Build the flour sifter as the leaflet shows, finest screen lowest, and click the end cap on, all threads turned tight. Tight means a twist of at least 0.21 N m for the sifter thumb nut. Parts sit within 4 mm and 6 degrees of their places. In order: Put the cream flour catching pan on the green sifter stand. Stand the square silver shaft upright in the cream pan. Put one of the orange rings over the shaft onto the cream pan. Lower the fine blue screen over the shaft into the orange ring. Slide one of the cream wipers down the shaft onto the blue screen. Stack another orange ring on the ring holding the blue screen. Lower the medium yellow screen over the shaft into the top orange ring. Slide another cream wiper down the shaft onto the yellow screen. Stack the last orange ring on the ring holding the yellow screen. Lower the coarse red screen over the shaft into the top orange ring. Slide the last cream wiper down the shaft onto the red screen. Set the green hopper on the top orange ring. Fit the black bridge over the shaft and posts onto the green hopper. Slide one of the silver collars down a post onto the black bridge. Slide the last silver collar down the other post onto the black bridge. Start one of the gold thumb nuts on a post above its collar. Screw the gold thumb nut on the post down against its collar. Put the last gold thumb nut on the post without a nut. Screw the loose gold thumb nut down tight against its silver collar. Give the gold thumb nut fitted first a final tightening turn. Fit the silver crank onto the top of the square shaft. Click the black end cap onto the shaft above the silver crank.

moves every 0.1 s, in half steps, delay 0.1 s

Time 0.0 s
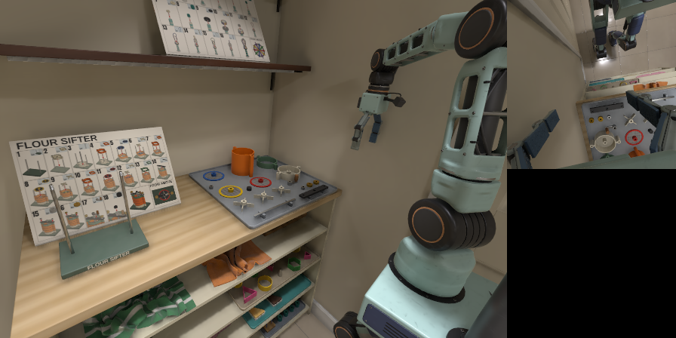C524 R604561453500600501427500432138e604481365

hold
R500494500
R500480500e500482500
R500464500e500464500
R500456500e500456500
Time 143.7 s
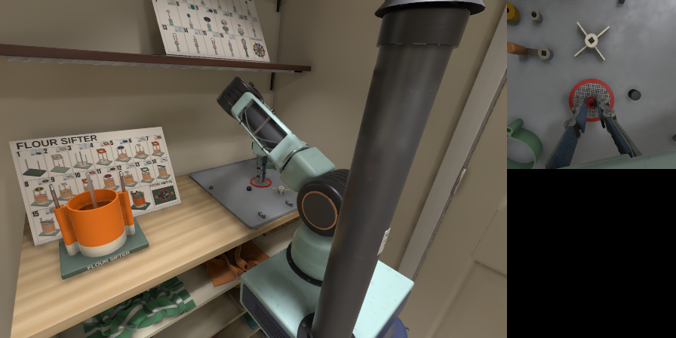C524 R516615494501600501451501413021e491522412

R522442470500498500500e500460476
R540452448e500448466
R545460432498498500500e498444458
R535468424e494448452
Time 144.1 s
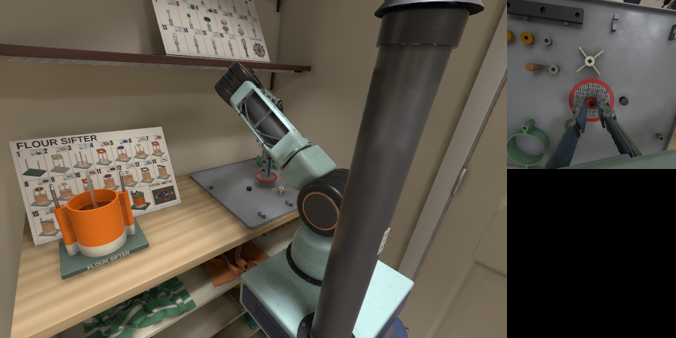C524 R522605486500600502452502412021e491514407

R503468420498498498500e484450438
R471464420e477452424
R445460428498498498500e473462420
R431460435498496500500e475470422
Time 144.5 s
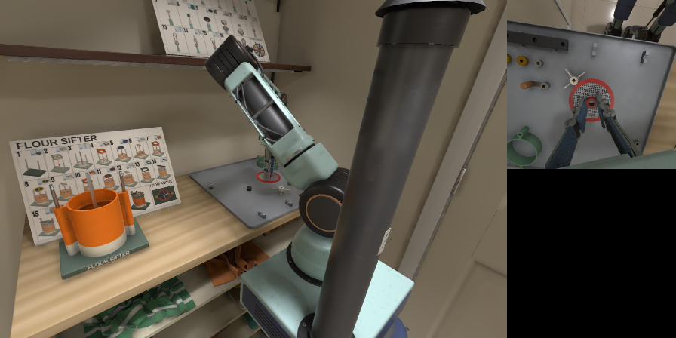C524 R520598469500600502453502412021e488502393

R420462439e477474422
R416462443498498500500e481478426
R416462445e483482426
R416462445498498500500e489486428
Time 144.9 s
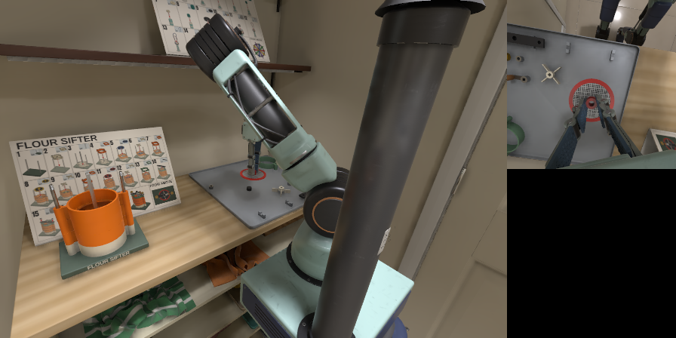C524 R501588455500600502454502411021e482495371

R416464445e491488430
R418464445498498500500e493492434
R416464445e494492438
R418464445498498500500e496496442
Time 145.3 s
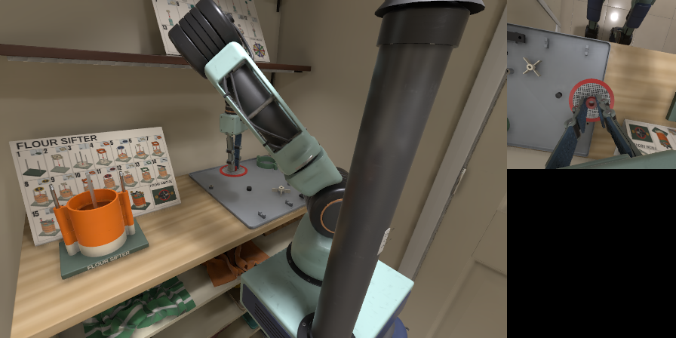C524 R482580442500600502456502410021e480493355

R418464445498496500500e498498446
R418464445e498500450
R416462445e498502454
R418464445500498502500e498504458
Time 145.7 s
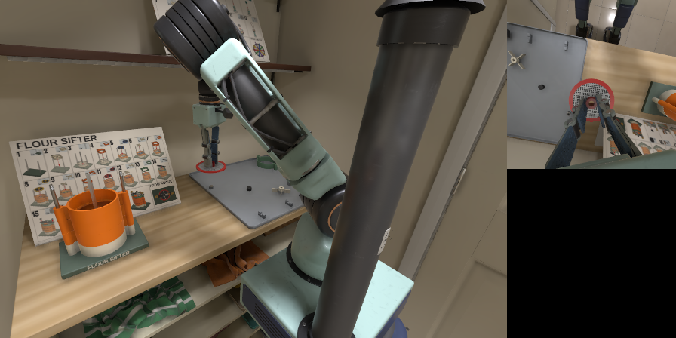C524 R466573432500600502457502410021e479492346

R418464445e498506464
R418462445498498502500e498506470
R418464447498496500500e496508476
R418466445e494508480
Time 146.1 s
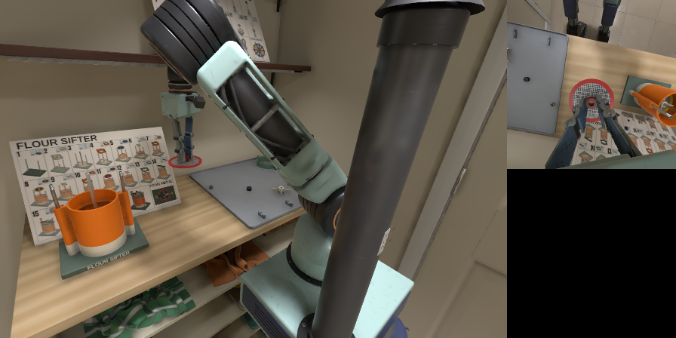C524 R446563418500600502459501409021e478494336

R418468443e492510482
R418470443500498502500e492512486
R418476439e490514488
R418482437498498502500e486516490
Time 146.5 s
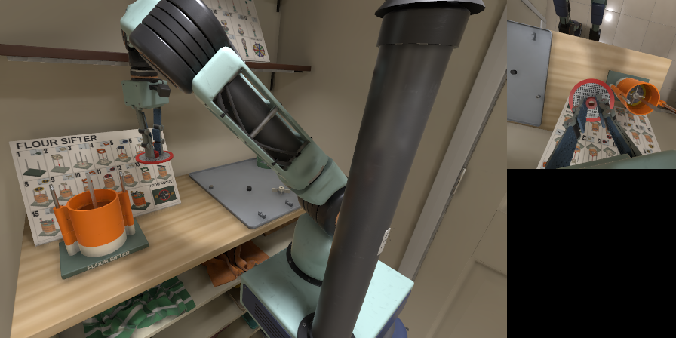C524 R430557407500600502460502408021e477496333

R419486435498498502500e484518490
R421494431e484522492
R425502431500498500500e484524492
R431506435500496502500e482524492
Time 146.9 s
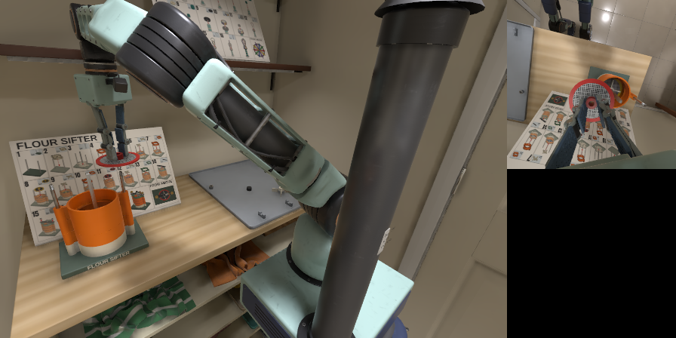C524 R410555391500600502462502408021e472502330

R444508446
R460508462
R480504480
R494502494
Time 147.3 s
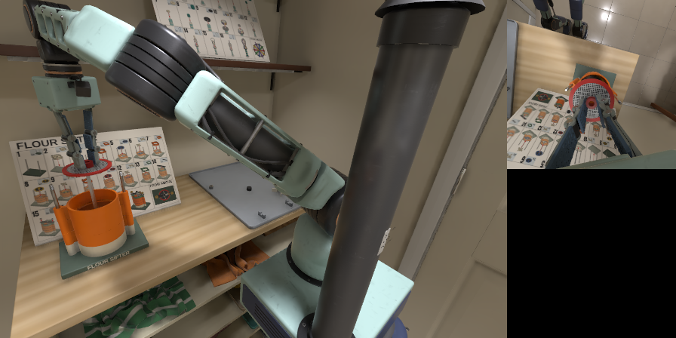C524 R401557382499600502463501407021e470506329

hold
hold
hold
R500504502
R500508502
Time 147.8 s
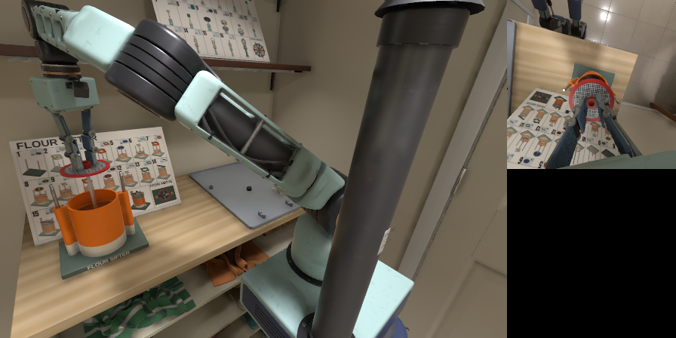C524 R401557382499600501463501407021e470505329

R500510500
R500508500
R500508500
R500510500
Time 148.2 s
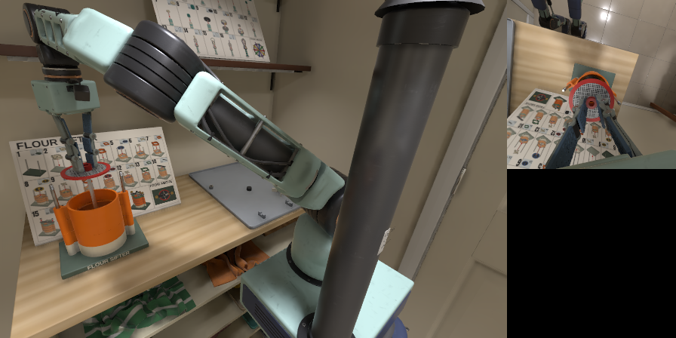C524 R401559382499600501463501407021e470506329

R500510498
R500510498
R500510500
R500508502
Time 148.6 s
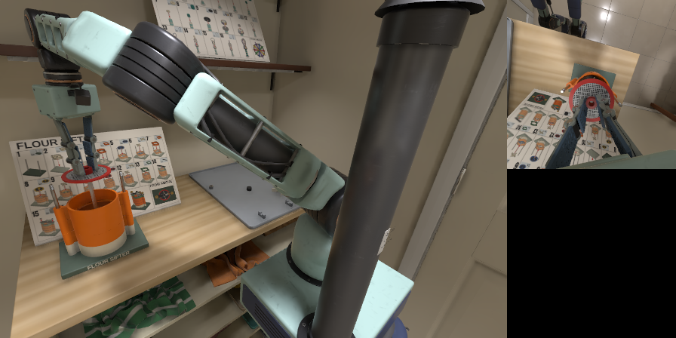C524 R401561382499600501463501407021e470506328

R500504500
hold
hold
hold
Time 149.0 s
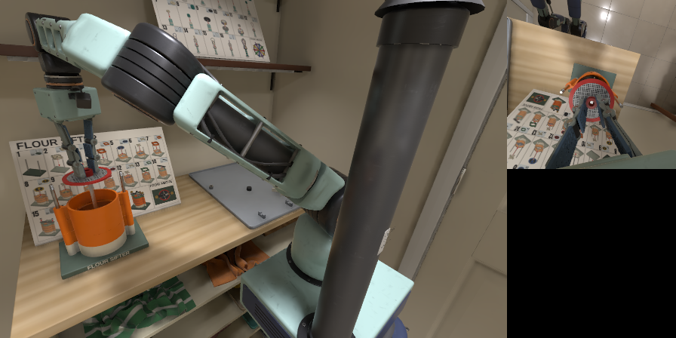C524 R401562382499600501463501407021e470506328

R502522500500500502500
R502544500502500504500e500510474
R500554498504500506500e502512466
R500552498504500508500e504510468
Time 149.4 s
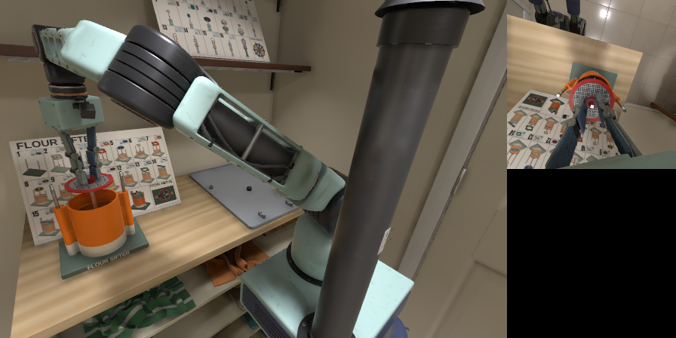C524 R401568382497600502463501407021e470507325

R502542498
R502528500502500502500
R500518498
R500514500
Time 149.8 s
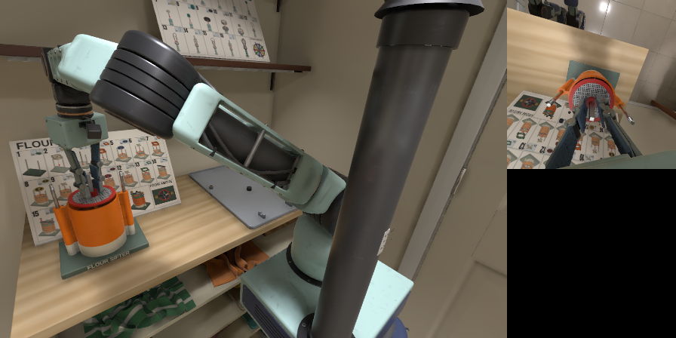C524 R401577381494600504463501407021e470509320

R502512500
R502510500
R502508498
R500510498
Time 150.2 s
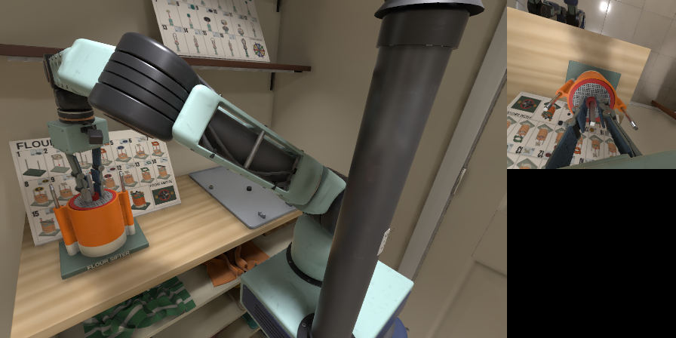C524 R401579381494600504463501407021e470510319

R498516500498500498500
R498524502498500494500
R498526504496500492500
R498524500496500492500
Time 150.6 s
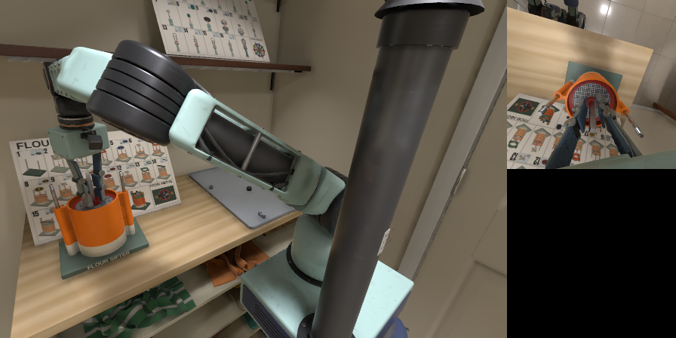C524 R401584382497600502463501407021e468512321

R500516500
hold
R500500500
hold
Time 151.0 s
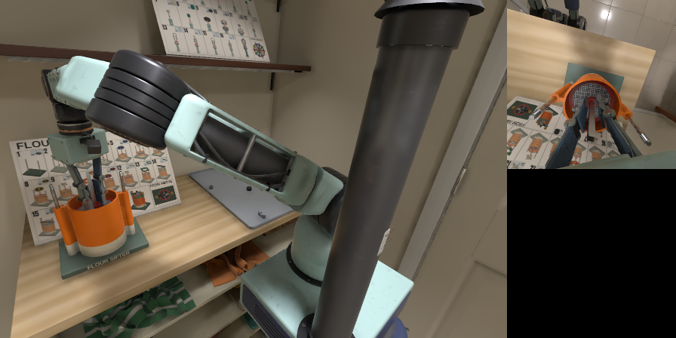C524 R401586382499600501463501407021e467514322

R500500500500500500513
R500500500
hold
hold
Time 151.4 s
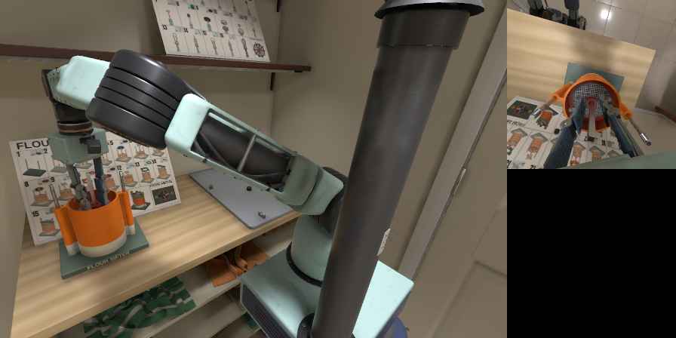C524 R401586382499600501463501407035e467513322

hold
hold
R500472500e500496502
R500442500e504486508
R500418500e510476516
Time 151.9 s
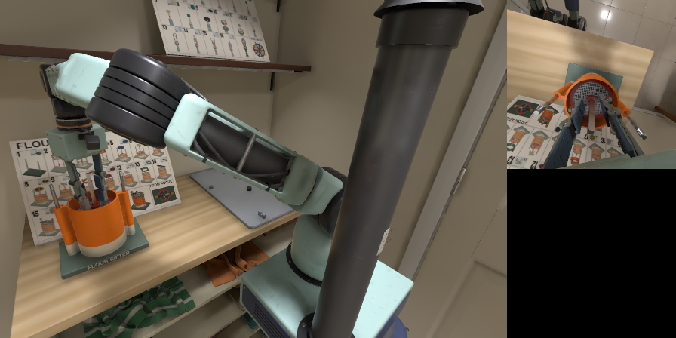C524 R401581382499600501463501407035e467513322

R502406502e510472524
R508400506
R520408512500502500500
R538430526502504502500
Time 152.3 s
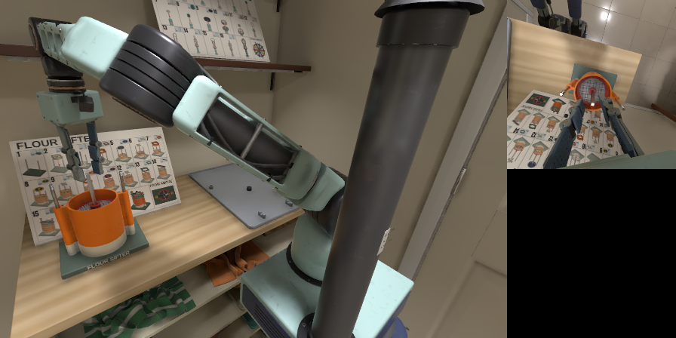C524 R402561382499600501463501407035e469507326

R556456538504506504506e528468492
R572484549504508504500e530472478
R580504555506508504500e532472476
R584516557506508504500e532474478
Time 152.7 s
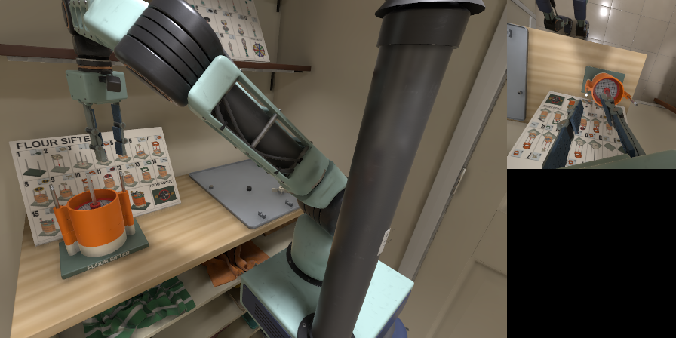C524 R415553391496600504458502409041e476500326

R584522557506510504500e528480482
R584526557508510504500e524484486
R584530557508510504500e520484490
R584530555506510504500e516484496
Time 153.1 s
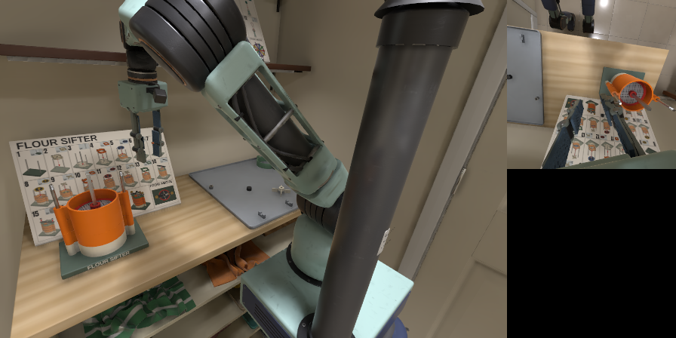C524 R434559404492599509451504413041e482494322

R582530555506508504500e514486502
R580530555506508504500e514488508
R582530557508510504500e512488514
R582530557508510504500e510486518
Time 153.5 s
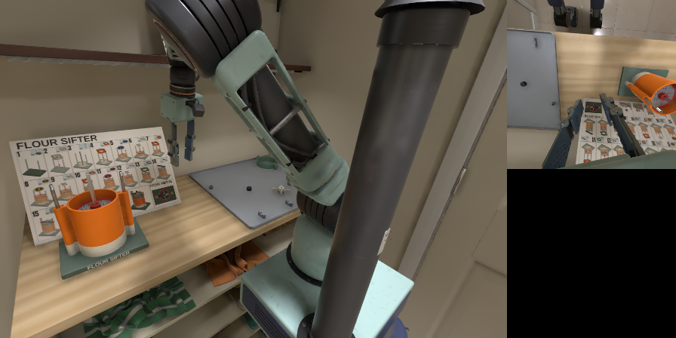C524 R454566418488598514445505417041e487490323

R582530555506510504500e510484526
R582530555506510504500e510482532
R582530555506508506500e512482538
R582530555506508506500
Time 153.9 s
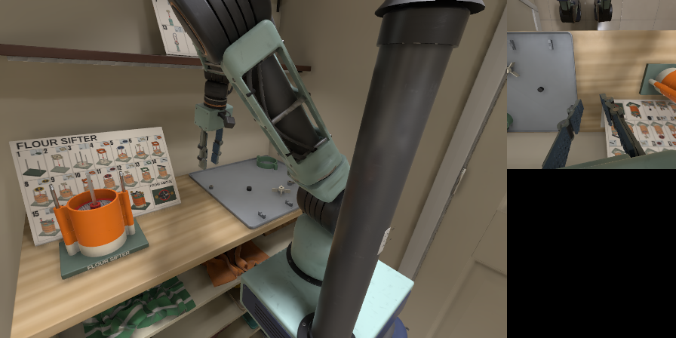C524 R470572428485597518439506421041e489486329

R584532557506510506500
R580530557506510506500
R580530555506510506500e522482562
R582530555506508506500e523484566
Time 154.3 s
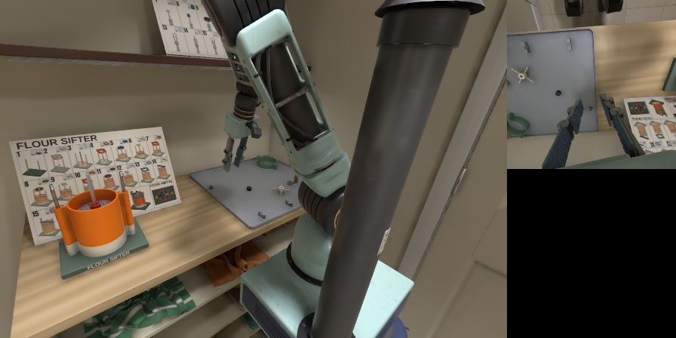C524 R491580442481595524433505426041e495480344

R582530557506508506500
R582530557506510506500
R584530557506510506500e529496576
R582530555506510506500e521504578
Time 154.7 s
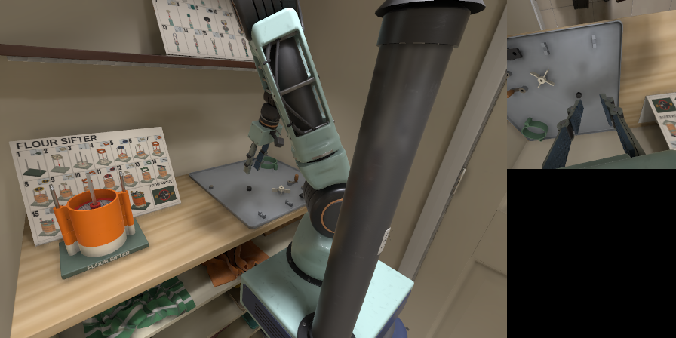C524 R507586452478594528429504430041e501478357

R582530555504508506500e517512582
R582532555504508506500e517520586
R580534555506510506500e517526586
R576538551506508506500e517530586
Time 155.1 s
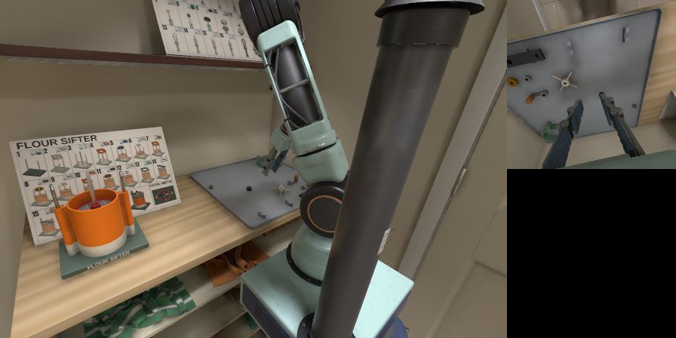C524 R525593464476592532424503435041e506480375

R566544545504506506500
R544546530502506504500
R522542514502504502500
R506526504
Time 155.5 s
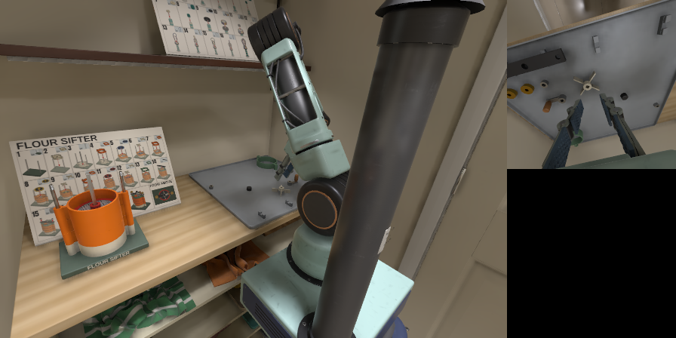C524 R538603472473590535422501438041e510487393

hold
hold
hold
R500514500
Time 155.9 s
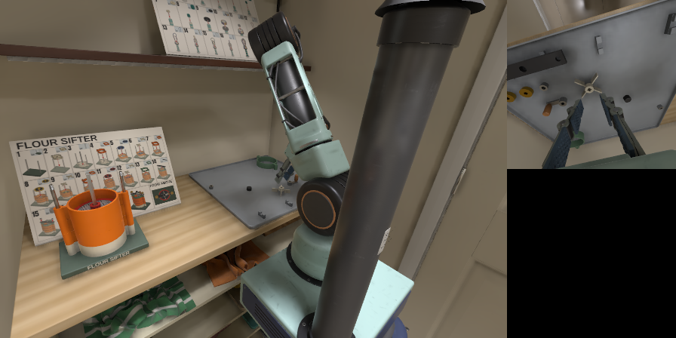C524 R538605473473590535421501438041e510489396

R500528500
R498532500
R500530500
R500528500
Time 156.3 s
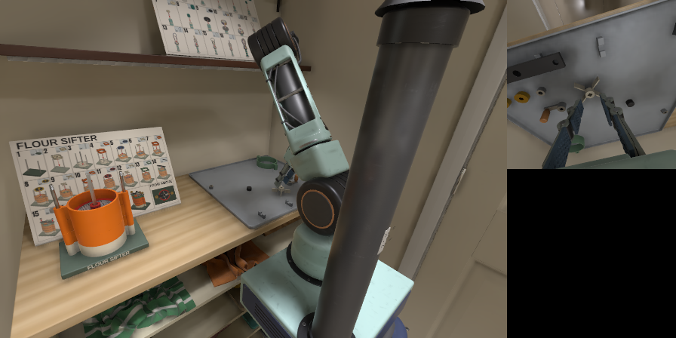C524 R538610473473590535421501438041e510491398

R500526500e494518516
R500516498
hold
hold
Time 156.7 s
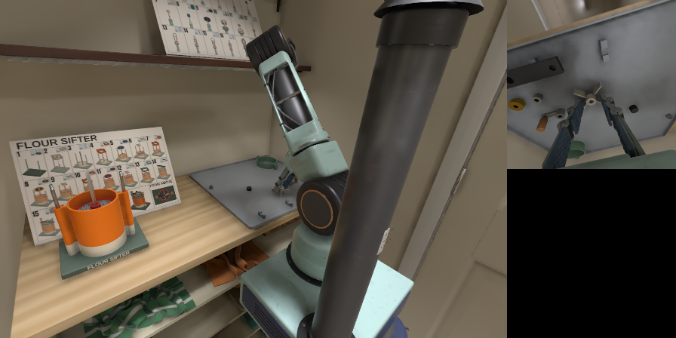C524 R538615473474590535421501438041e509494402

R500500500500500500460
hold
hold
hold
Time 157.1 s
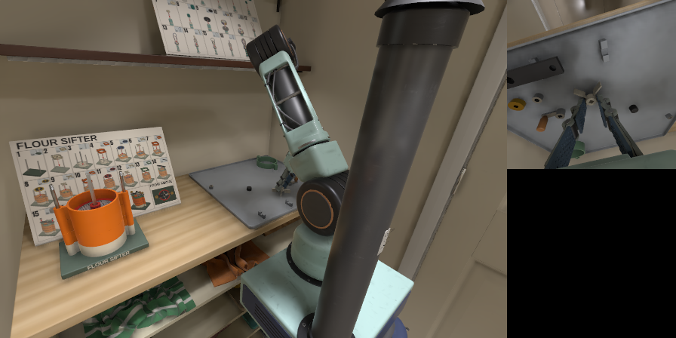C524 R538615473473590535421501438022e509494402

hold
hold
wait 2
R498474500
R494446496
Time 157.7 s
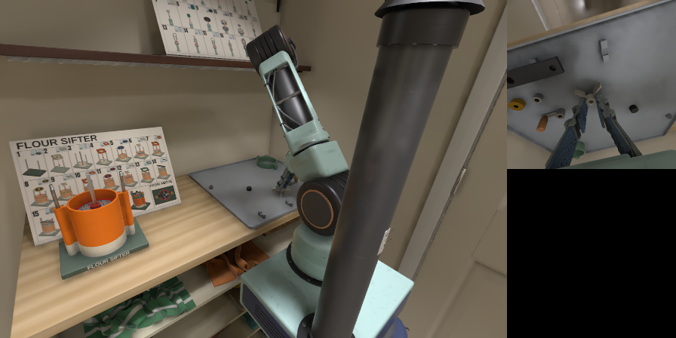C524 R538614473474590535421501438021e510493400

R476432484500496500500
R458430472498492498500e493456428
R440436460498490498500e489456418
R426448451498488498500e497458414
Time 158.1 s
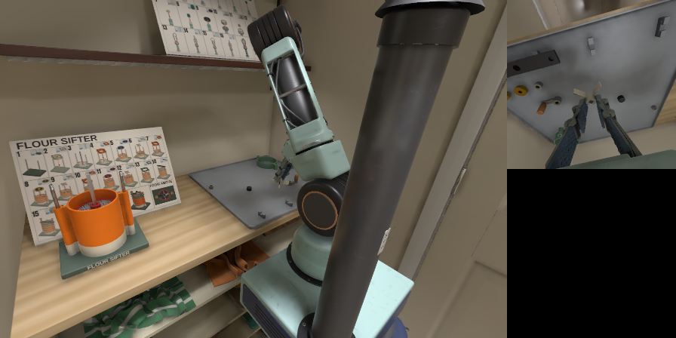C524 R533601469473590535423502436021e509486390

R422460449498486500500e505464416
R420466447498486500500e511468420
R416468445498486500500e515470422
R416468443498486500500e521474426
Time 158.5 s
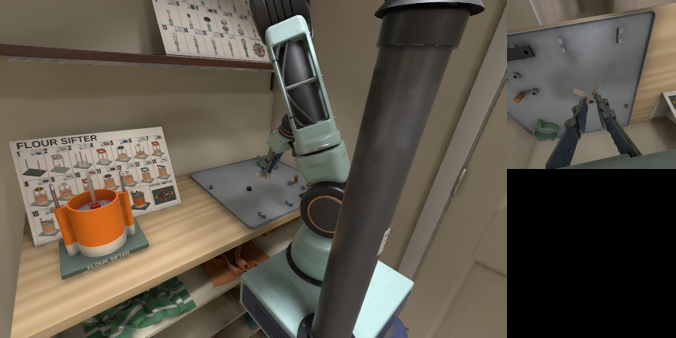C524 R516592459471590531429502429021e510477371

R418468443498484500500e525480430
R418470443498484500500e523484436
R418470445498486500500e514490440
R416468445498486500500e502496442
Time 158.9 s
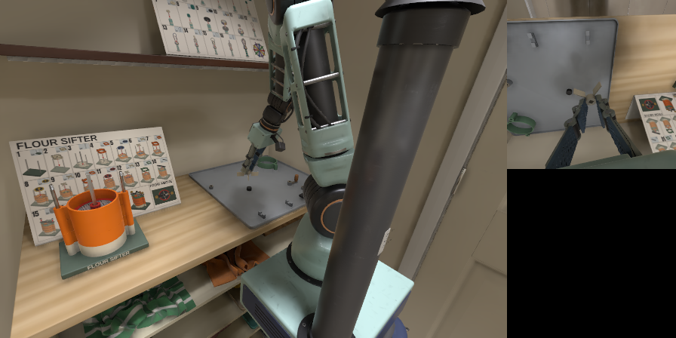C524 R496584445468591527438502421021e515472351

R418468443498486500500e490502442
R418470445498486500500e480508442
R416470445498484502500e478512444
R416468443498484502500e480512446
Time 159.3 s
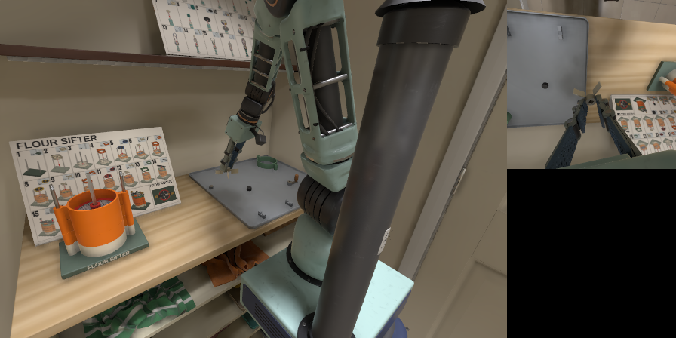C524 R478577433466591523446501416021e510474338

R418468443498486502500
R418470445500486502500
R418470445500486502500
R418468445500486502500
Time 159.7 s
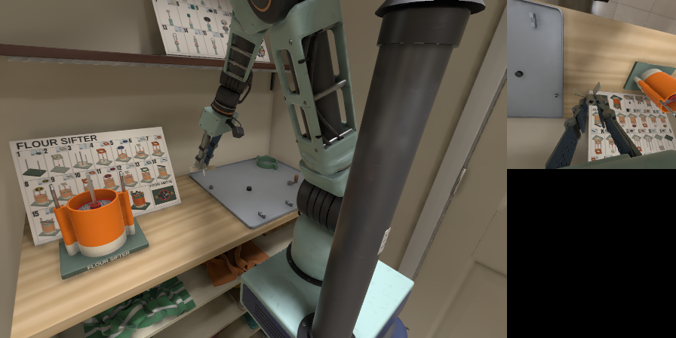C524 R459570421463591519456501410021e507477327

R418468445498484502500
R418470445498484502500e490512478
R418468445500486502500
R418468445500486502500
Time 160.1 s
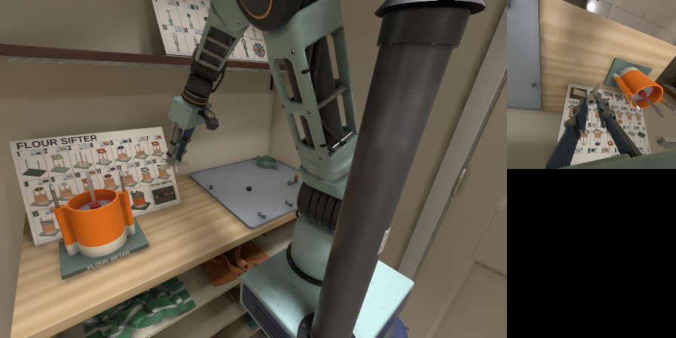C524 R441563409461591514466500406021e505480320

R418468443500486502500
R418470447500486504500e486510490
R416474445500486504500e480512492
R416480443500486504500e478514494
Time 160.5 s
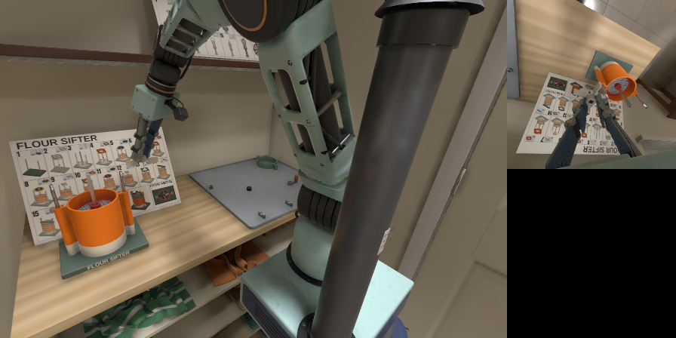C524 R425556398459591511475501403021e502482318

R418488443500486502500e476516496
R422494447500486504500e474516498
R436504459500488504500e476514498
R456510472500492504500e482512498
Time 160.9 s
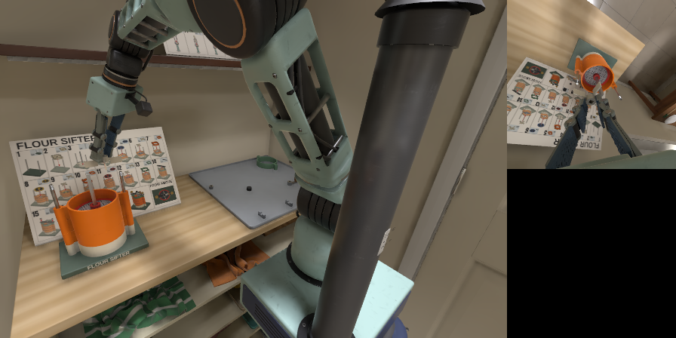C524 R407553386457590507485501401021e497485317

R478506484
hold
hold
hold
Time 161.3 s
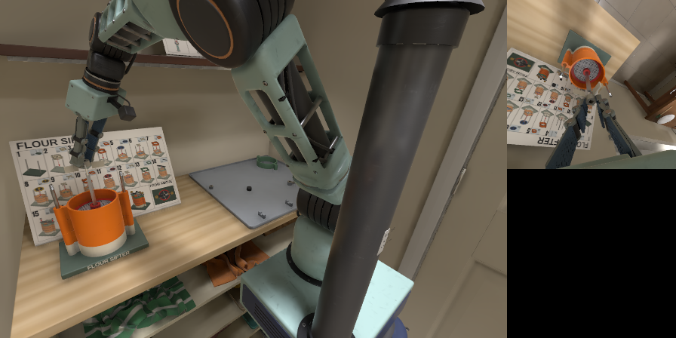C524 R401555382455589506489501401021e494487316

R500502500
R500506500
R500508502
R500510502
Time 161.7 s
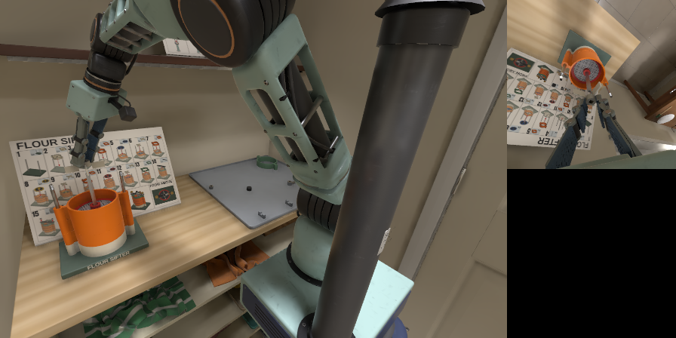C524 R401555382455589506489501401021e494487316

R500512500
R500512500
R500510500
R500510500
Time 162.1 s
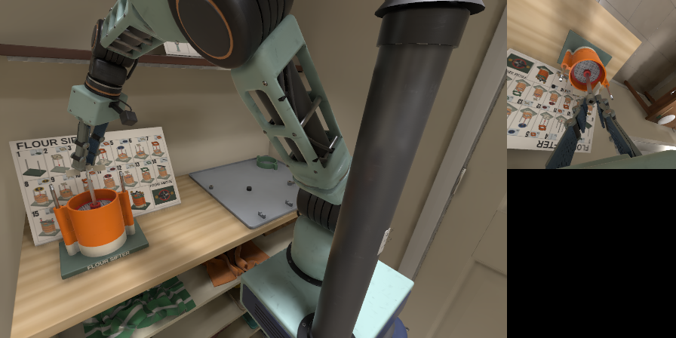C524 R401558382455589506489501401021e494487316

R500512500
R500512500
R500510500
R500500500
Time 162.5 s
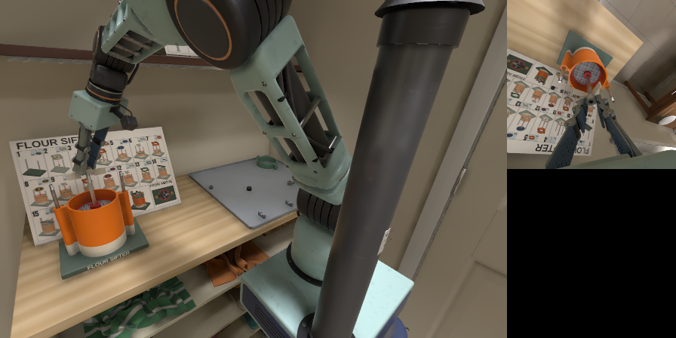C524 R401560382455589506488501401021e493488316

hold
hold
hold
hold
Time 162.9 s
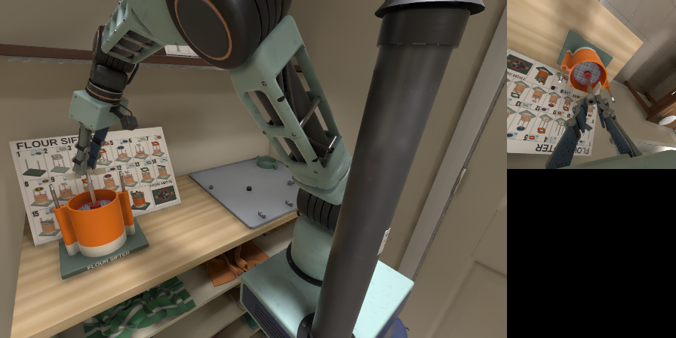C524 R401560382455589506488501401021e493488316

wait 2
R500496498
hold
R500500498
R500506500
R500508500
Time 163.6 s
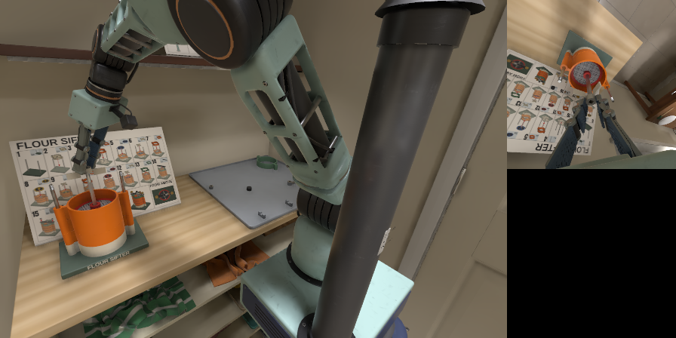C524 R401560382455589506489501401021e494488316

R500510500
R500510500
R500510500
hold
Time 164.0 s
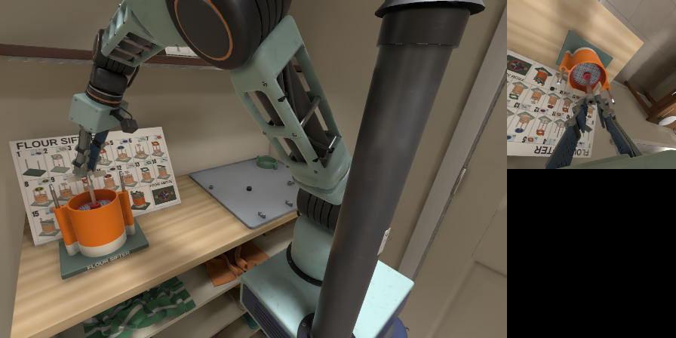C524 R401561382455589506488501401021e493488316

hold
hold
R500526500
R500552500
